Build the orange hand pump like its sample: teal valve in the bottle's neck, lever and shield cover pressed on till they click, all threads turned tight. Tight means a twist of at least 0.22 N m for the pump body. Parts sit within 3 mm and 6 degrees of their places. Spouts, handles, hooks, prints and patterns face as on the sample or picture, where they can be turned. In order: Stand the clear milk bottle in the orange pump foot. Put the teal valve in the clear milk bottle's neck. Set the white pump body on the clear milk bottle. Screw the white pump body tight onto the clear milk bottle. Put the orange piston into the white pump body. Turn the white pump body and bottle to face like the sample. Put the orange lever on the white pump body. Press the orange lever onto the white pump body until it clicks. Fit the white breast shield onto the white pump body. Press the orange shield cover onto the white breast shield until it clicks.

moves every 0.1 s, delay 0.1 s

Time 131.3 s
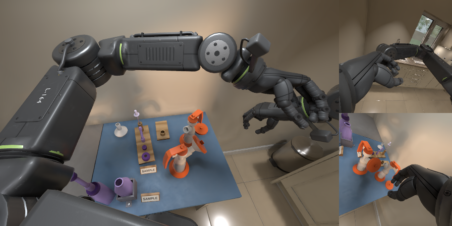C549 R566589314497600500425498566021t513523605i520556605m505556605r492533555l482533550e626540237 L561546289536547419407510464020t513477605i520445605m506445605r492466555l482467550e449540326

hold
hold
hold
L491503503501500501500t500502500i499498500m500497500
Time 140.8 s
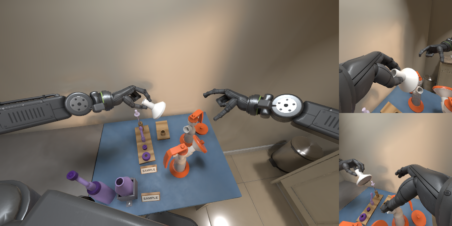C549 R536585336417556495481480596081t513490603i520589604m505590605r492533555l482533550e621555257 L481585339580560496464542416016t513475604i520447605m505445605r491464547l482465543e378555280

R491494508495506521500e493540501 L544495509498498477500
R491495507495506521500e491544499 L533494509498498478500
R492497507494505521500e488547499 L522494508498498480500
R492498506494504521500 L512494506499499484500e513525509
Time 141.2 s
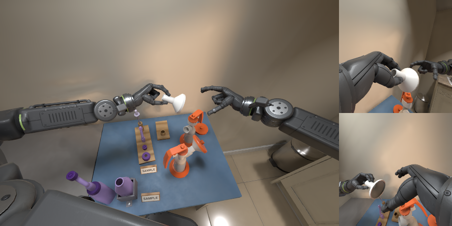C549 R532583339406533499493483598081t513490603i520589604m505590605r492533555l482533550e619568257 L498582342593536496478547415016t513475604i520447605m505445605r491464547l482465543e386565292

R492500505494503521500 L506494504499499487500
R493503504494503521500e479549495
R494505503494502521500e475550493
R495507502494502520500e474548491
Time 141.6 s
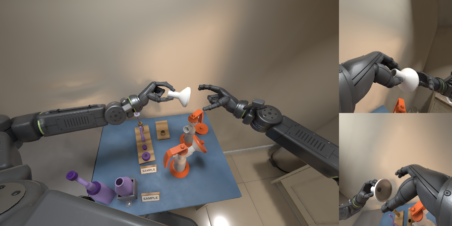C549 R530582342401512501499489599081t513490603i520589604m505590605r492533555l482533550e614583256 L501579344598521496486549414016t513475604i520447605m505445605r491464547l482465543e389571294

R496508501494501518500e474542491 L500499499500500499500
R497508500495501515500e477534493 Lm499510496
R498506500496501511500e481525494
hold
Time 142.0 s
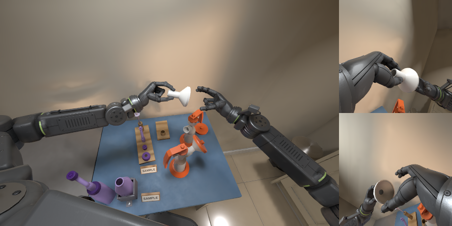C549 R528584343401487503503497600081t513490603i520589604m505590605r492533555l482533550e606598253 L501579345598519496487549414016t513475604i520447605m505445605r491464547l482465543e390572295

R499501499499500503500
hold
hold
hold
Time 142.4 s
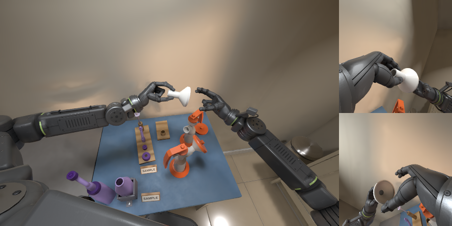C549 R528585343402481503503500600081t513490603i520589604m505590605r492533555l482533550e603602252 L501579345598519496487549414016t513475604i520448605m504445605r491464547l482465543e390572295

hold
hold
R501499499 L500500498
hold
hold
L500499498
R500499498
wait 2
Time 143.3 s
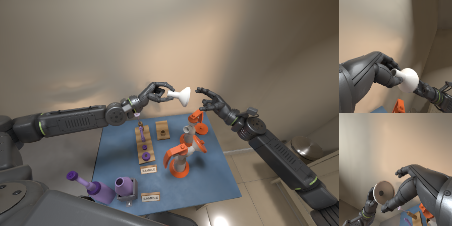C549 R528585343402481503503500600081t513490603i520589604m505590605r492533555l482533550e603602252 L501579344598519496487549414016t513475604i520448605m504445605r491464547l482465543e390572294

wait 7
R492498499500500501500
R484498499t500502501i500499501m500498500e490507505
R476496499500501502500
R474496499
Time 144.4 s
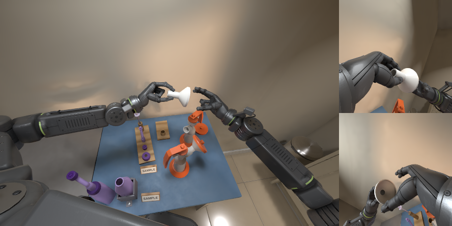C549 R525584343402480503503500600081t513490603i520589604m505589605r492533555l482533550e601603253 L501579344598519496487549414016t513475604i520448605m504445605r491464547l482465543e389572294

R477495498t500501500
R483496498 Lt500485495i498508497m501511495
R490497498
hold
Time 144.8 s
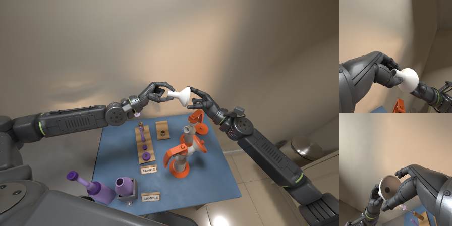C549 R517583343402479504504500600081t513492604i520588605m505588605r492533555l482533550e599604256 L501579344598519496487549414016t513475604i520448605m505445605r491464547l482465543e390572294

hold
R501499499t500506501i500497501m500497500 Lt501483494i499506498m499509496
Rt500508501i500495501m500495500
Rm500495500
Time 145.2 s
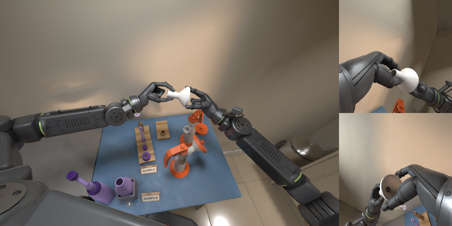C549 R516583343402479504504500600080t513494604i520586605m505587605r492533555l482533550e598604257 L501579344598519496487549414016t512476604i520448605m506446605r491464547l482465543e390572294

Rt500506500i500497500m500495500
Rt500504500i500497499m500495500
Rt500499500i500497499m500499500
Rt500502500i500501500m500499500
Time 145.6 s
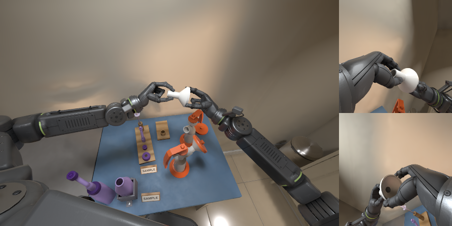C549 R516583343402479504504500600069t513500604i520582605m505582605r492533555l482533550e598604257 L501579344598519496487549414016t512475604i520448605m505446605r491464547l482465543e390572294

Rt500522500i499493502m500490500r500501499l500500499
Rt502541494i499483502m500481499r500500498l500500498
Rt504551486i498473500m500473496r500500497l501500498
Rl501500498
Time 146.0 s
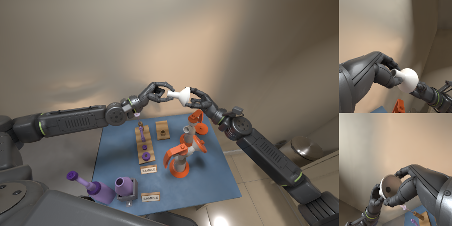C549 R516583343402479504504500600066t513503605i520581606m505582605r492534554l482533549e598604257 L501579344598519496487549414016t512475604i520448605m505445605r491464547l482465543e390572294

Ri498473499m500472495r500500498l501501498
Rr500500498
Rr500500498l500500498
Lt502484495m500511495
Rt503549485i497474499r500500498l500500498
Lt502488497i499505499m500508497
Lt500496499i500502500m500503499
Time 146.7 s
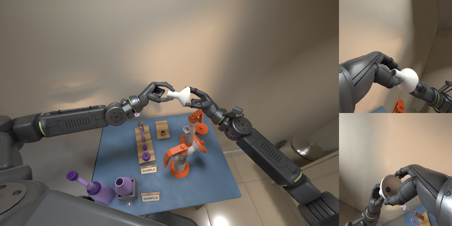C549 R516583343402479504504500600064t513504605i521580606m505581605r492533550l482533545e598604257 L501579344598519496487549414016t512475604i520448605m506445605r491464547l482465543e390572294

Rt504549485r500501498l500501499 Lt500500499i500499500m500499500
Lt500501500m500498500
Lt500501500i500498500m500498500
Lt500502500i500497500m499498500
Rr499501499l500501499 Lt500505500i500494500m499495500r500501501l500501501
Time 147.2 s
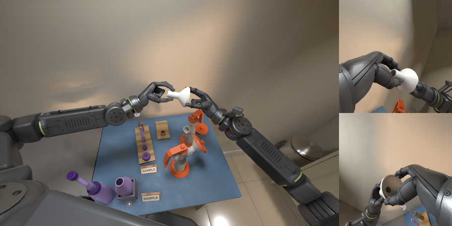C549 R516583343402479504504500600064t513504605i521580606m505581605r492534548l482534544e598604257 L501579344598519496487549414019t512477604i520447605m506443605r491464547l482465543e390572294

Lt501505500i500494500m500496500r501502503l500500502
Li500495500r500501505l500501503
Li500497500r500501504l501502505
Lt500503500i500497500m500498500
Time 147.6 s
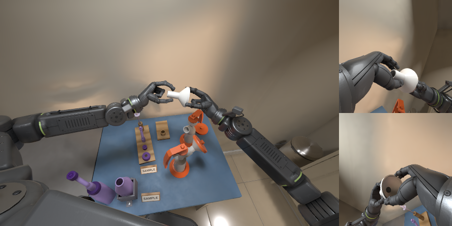C549 R516583343402479504504500600064t513504605i521580606m505581605r491535547l482535543e598604257 L501579344598519496487549414030t512482604i520440605m505439605r492466550l481465545e390572294

L495498499t500505500i500495500m500496500r500500502l500500502
L489497499m500496500r500500502l500500501
L481496499l500500501
L477495499r500500502l501501502
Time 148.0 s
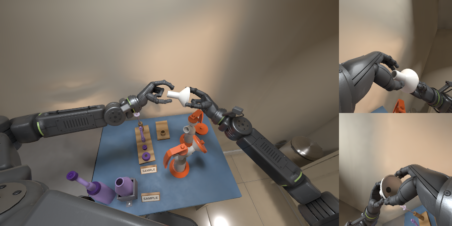C549 R516583343402479504504500600064t513504605i521580606m505581605r491535547l482535543e598604257 L499579344598519496487549414038t512486604i520436605m505435605r491466553l482466548e389571293

L477494499r500500502
L481495499
L488497499
hold
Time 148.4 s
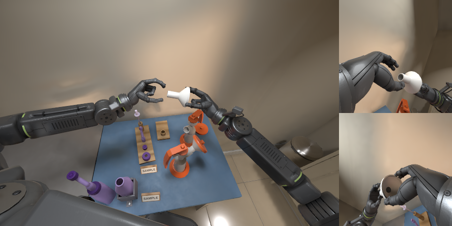C549 R516583343402479504504500600064t513504605i521580606m505581605r491535547l482535543e599604257 L492578345598519496487549414040t512487604i520435605m505434605r491466555l482467550e385566289

hold
hold
R501496496501499498500 L497505504501499501500t500503500i500497500m500497500
R502492494503499494500 L493512510503499502500t500508500i500491500m500491500
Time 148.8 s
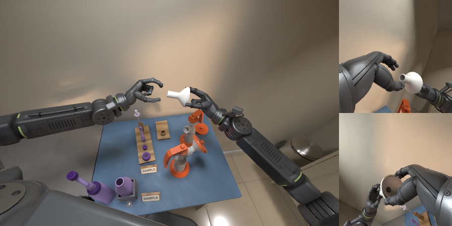C549 R516583343402479504504500600064t513504605i521580606m505581605r491535547l482535543e598604257 L490577345598519496487549414040t512487604i520435605m505434605r491466555l482467550e384565288

R504487491505498490500t506549485i497475499r500501500 L489521519504498503500t500512500i500487500m500487500
R505485488507498487500 L488528525504499505500m500490500
R504484486508497484500 L496532525502503510500
R502484486509496481500 L507531522499507515500
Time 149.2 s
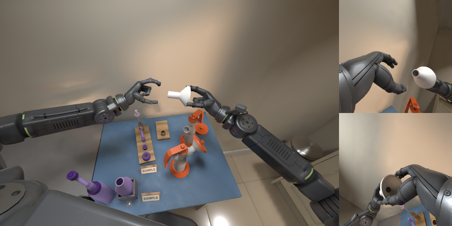C549 R517580342401487502503496600064t514504605i521580606m505581605r491536547l482535543e604597258 L487583350598521498487551415058t512496604i520424605m505425605r491466555l482467550e385567290

R500485487509494480500 L518528515496511518500
R499487488509493479500 L524525509493512518500
R497490489508493479500t502548485i497474499 L528525503492513518500
R495493489508492479500 L530526500492514517500
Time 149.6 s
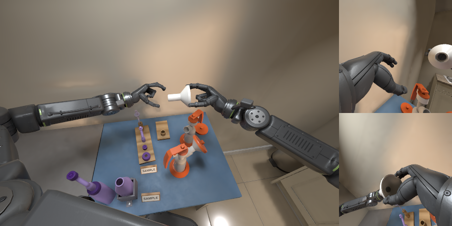C549 R517576337400509497495486599064t515504605i520580606m505581605r491536547l482535543e613580262 L490594357592537489471546416065t512499604i520421605m506422605r491466555l482467550e391565298

R493495490508491480500 L531529498492515517500
R491497491507491480500e500461514 L532532498491515516500
R490498492507491480500e497463515 L532537498491515516500
R490499493507490480500t501549485e493467516 L533540499491515516500
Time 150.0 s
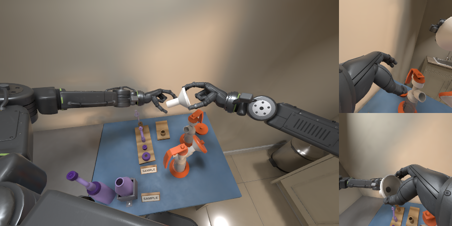C549 R515575333408537488480478595064t515504605i520580606m505581605r491536547l482535543e615564266 L501606356578553466446528420065t512499604i520421605m505422605r491466555l482467550e403558311

R489501493507490480500 L531540498491514515500
R488502493507489480500 L529538498492513513500
R488504494507489480500 L524532498494510510500
R487504494507489481500 L519525498496508508500
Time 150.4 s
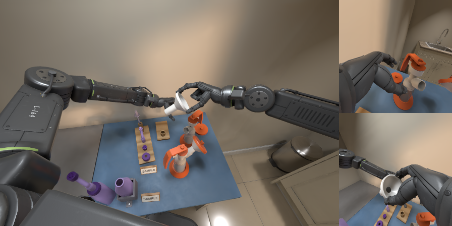C549 R511577331421559482463478590064t513504605i520580606m505581605r491536547l482535543e613554271 L512621355560560447430508429065t512499604i520421605m506422605r491466555l482467550e423556322

R487505495506489481500 L511514498497505505500e523508505
R487506495506488481500 L505506498
R487506495506488481500e481483518
R486507495507488481500e479480518
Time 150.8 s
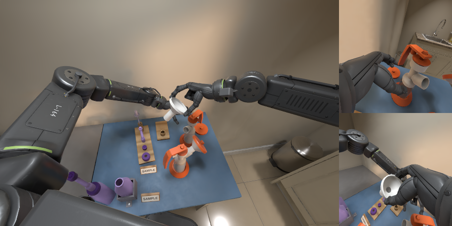C549 R508579329437575478448481583064t513504605i520580606m505581605r491536547l482535543e607547277 L516628355551562440424500435065t512499604i520421605m506422605r491466555l482467550e432558325

R487508495507488481500
R488509495506487482500
R489510495506487482500
R490510496506487482500
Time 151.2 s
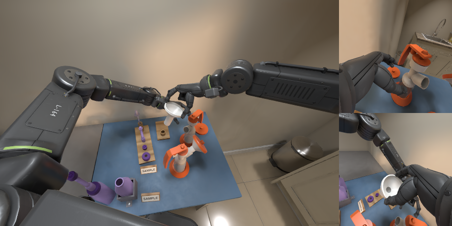C549 R504581328460589477433489573064t513504605i520580606m505581605r491536547l482535543e600540283 L517627355551562440424500435065t512499604i520421605m506422605r491466555l482467550e433558325

R490511495507487482500
R490511495507487482500
R490511495507487482500
R491512495507487482500
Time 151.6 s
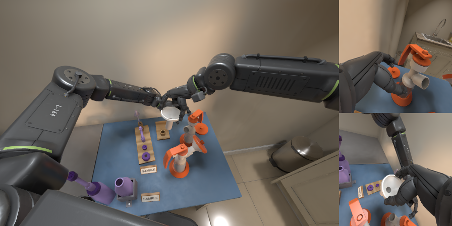C549 R501586327487597480419501559064t513504605i520580606m505581605r491536547l482535543e592536288 L517627355551562440424500435065t512499604i520421605m506422605r491466555l482467550e433558325

R492512495507486483500
R493513495507486483500e473489510
R494513495507486483500e472488509
R495513495508486483500
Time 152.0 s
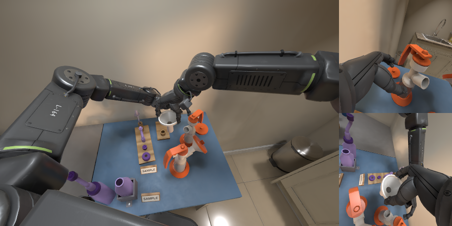C549 R499591326511599487412515545064t513504605i520580606m505581605r491536547l482535543e583532292 L517627355551562440424500435065t512499604i520421605m506422605r491466555l482467550e433558325

R496513494508486484500
R497513494508486484500
R498514494507486484500
R498514494508486484500
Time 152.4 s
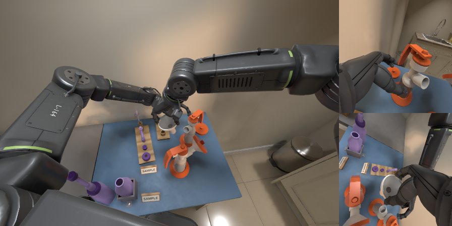C549 R498595325529596499410528534064t513504605i520580606m504581605r491536547l482535543e574528294 L517627355551562440424500435065t512499604i520421605m506422605r491466555l482467550e433558325

R499514494508485484500
R501514494508485484500
R502514494508485484500
R503514494509485485500e480500503
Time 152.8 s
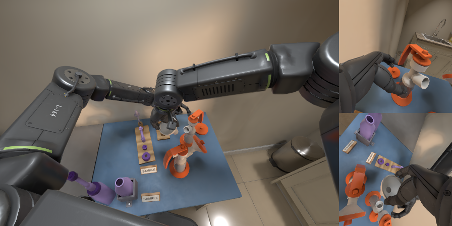C549 R498601324548586516413545520064t513504605i520580606m504581605r491536547l482535543e565527296 L517627355551562440424500435065t512499604i520421605m506422605r491466555l482467550e433558325

R504514493509485485500e486510505
R506515493510485485500e492520507
R507515493510485485500e496526508
R508514493510485486500e498526507
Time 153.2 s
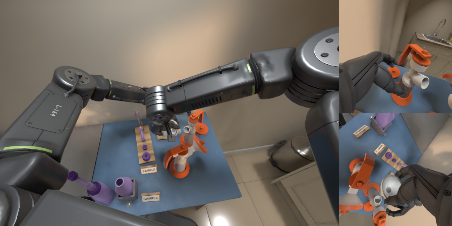C549 R500606323559573535420559510064t513504605i520580606m504581605r491536547l482535543e560529298 L517627355551562440424500435065t512499604i520421605m506422605r491466555l482467550e433558325

R509514494509486487500e499525506
R510514496508488488500e501524505
R512514501506491491500e506525504
R514514506
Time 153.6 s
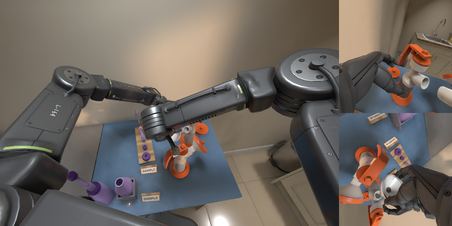C549 R503610322562558552430571504064t513504605i520580606m504581605r491536547l482535543e559537300 L517627355551562440424500435065t512499604i520421605m506422605r491466555l482467550e433558325

R511510506502497498500
R507505503501499499500
hold
L500499498
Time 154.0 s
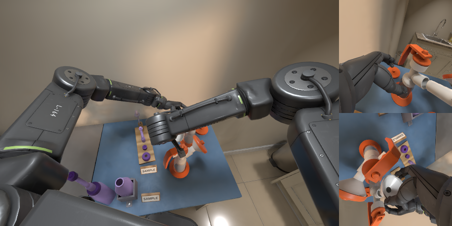C549 R506614324562554557433574503064t513504605i520580606m504581605r491536547l482535543e561542300 L517628355551562440424500435065t512499604i520421605m506422605r491466555l482467550e433558325

hold
L502500497
L507506492
Rt503548485m501471495 L513513485t500496500i500504500m500503500
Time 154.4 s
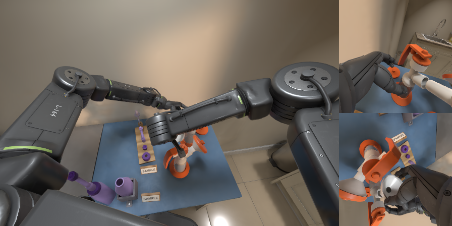C549 R506614324562553557433574503064t513504605i520580606m504581605r491536547l482535543e561542300 L517628355551562440424500435065t512499604i520421605m506422605r491466555l482467550e433558325

L517519479t500492501i500504501
L519521477t501477499i499512501m500510499r500500498l500500498
L517519479t500497500i500502500m500501500r500500501l500499500
L514515483t500504500m500501500r500500501l500499500
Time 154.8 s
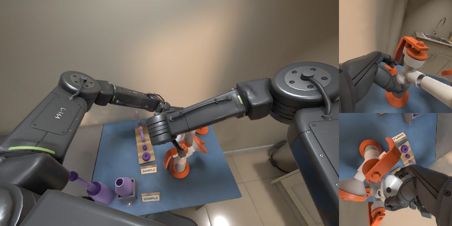C549 R506614324562554557433574503064t511504605i520580606m505581605r491536547l482535543e561542300 L522633349551562440424500435052t513491605i520426606m505426605r491466555l482467550e435562325

L509509489r500500501l500500501
hold
hold
Lt500497500i500503500m500503500
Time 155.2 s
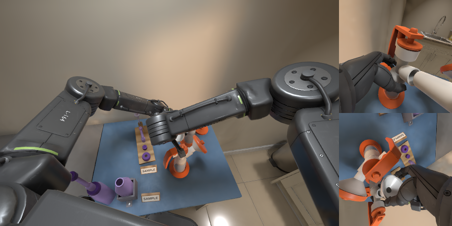C549 R506614324562554557433574503064t511504605i520580606m505581605r491536547l482535543e561542300 L525637345551562440424500435055t512494605i520426605m506426605r492466556l482467550e436566324

Lt500496500i500505500m500505500
Li500506500m500505500
Lt500496500i500505500m500505500
Lt500496500i500505500m500505500
Rt506549485i497475499m501471496 Lt500496500i500505500m500505500
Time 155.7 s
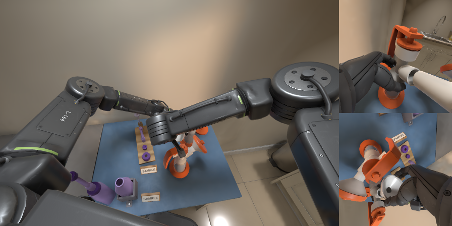C549 R506614324562554557433574503064t511504604i520580606m505581605r491536547l482535543e561542300 L525638345551562440424500435047t513491605i520431605m505431605r492466555l482467550e436566324

Lt500501500i500505500m500499500
Lt500492499m500504499
Lt502473494i499511498m499512497r500500498l500500498
Lt504457484i498520495m499521493l501500498
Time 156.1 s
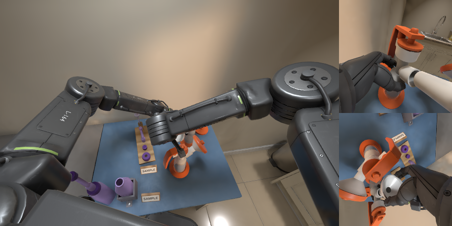C549 R506614324562554557433574503064t512504605i520580606m505581605r491536547l482535543e561542300 L525638345551562440424500435042t512489605i520435605m505434605r492466555l482467550e436566324

Lt505454480i497523493m499523491r500500497
Lt506454479i497526492m500525490l501499498
Lm500526490r500500498
Lr500500498l500500498
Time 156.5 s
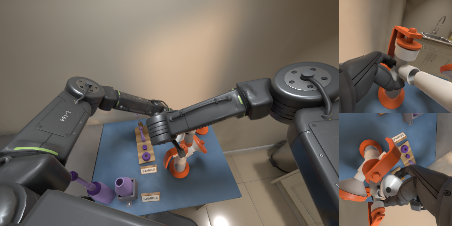C549 R506614324562554557433574503064t512504605i520580606m505581605r491536547l482535543e561542300 L525638345551562440424500435038t512486604i521436605m505434605r492466553l483467548e436566324

Lr500500498l500500498
hold
Lr500500498l500500498
L501501499
L501503499
L501504499r500499498l500499499
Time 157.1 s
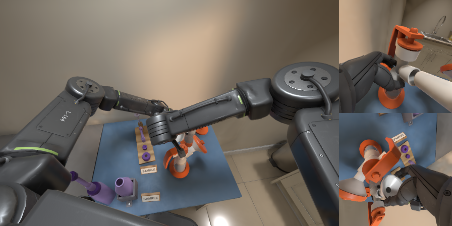C549 R506614324562554557433574503064t512504605i520580606m505581605r491536547l482535543e561542300 L525638345551562440424500435038t513486604i522437605m506435605r492467549l482467544e436566324

L501505499
hold
hold
hold
